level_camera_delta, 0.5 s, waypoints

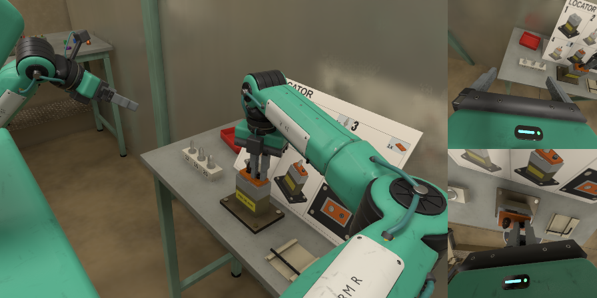R 84 464 633, 0 100 -1, 87 -1 -49, 12. L -256 341 780, 60 62 50, 65 -2 -76, 110. Base. Camera 1442, 0 53 85, 100 0 0

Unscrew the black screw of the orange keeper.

R500500501500374502488 L500500500500500500500 B500500500
